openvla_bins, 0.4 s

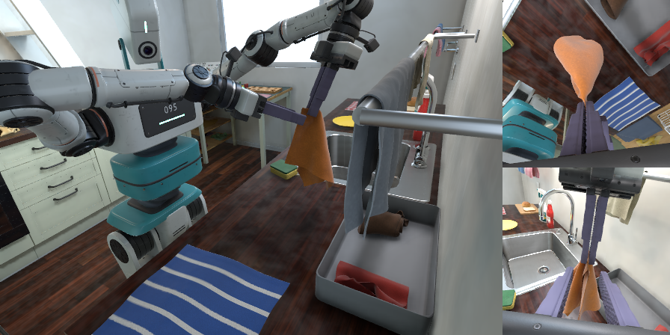R 108 -127 728, 87 19 45, 35 39 -85, 45. L 153 -143 739, -33 90 27, 36 39 -85, 3. Base. Camera 1444, -6 -90 -44

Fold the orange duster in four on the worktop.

149 131 138 128 128 128 81 128 128 128 128 128 128 8 128 128 128
